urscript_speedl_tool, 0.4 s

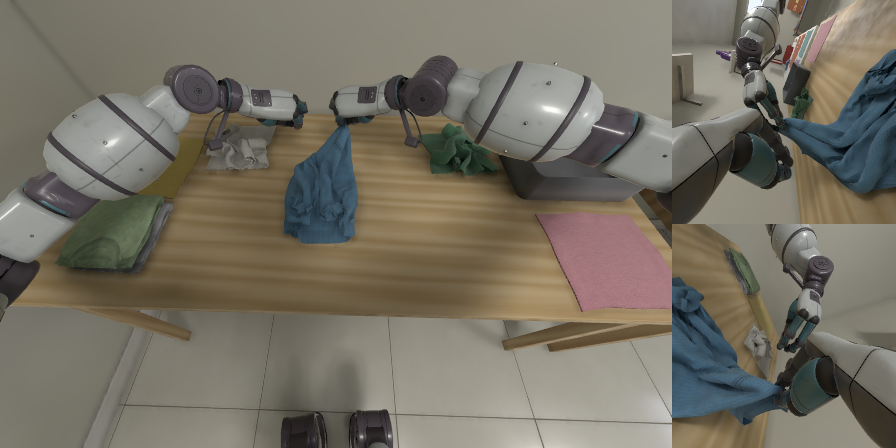R 23 417 603, -20 76 62, -97 -25 0, 0, tips 22 46 154, 32 63 155, 5 60 154. L -115 420 593, 20 77 61, -97 24 0, 0, tips 20 -51 153, 31 -66 155, 6 -64 154. Base. Head -5 57. Camera 1385, 0 84 54, 100 0 0

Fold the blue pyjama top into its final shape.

speedl(in_tool([0.007, 0.003, -0.010, -0.01, -0.02, -0.01]), a=5) # right
rq_move(255) # right
set_thumb([0.000, 0.000, 0.000]) # right
set_index([0.000, 0.000, 0.000]) # right
set_middle([0.000, 0.000, 0.000]) # right
speedl(in_tool([0.006, 0.000, -0.009, 0.00, -0.02, 0.01]), a=5) # left
rq_move(255) # left
set_thumb([0.000, -0.005, -0.002]) # left
set_index([0.000, 0.004, -0.001]) # left
set_middle([0.000, 0.003, 0.000]) # left
set_base([0.000, 0.000, 0.000])
set_head([0.00, 0.00])
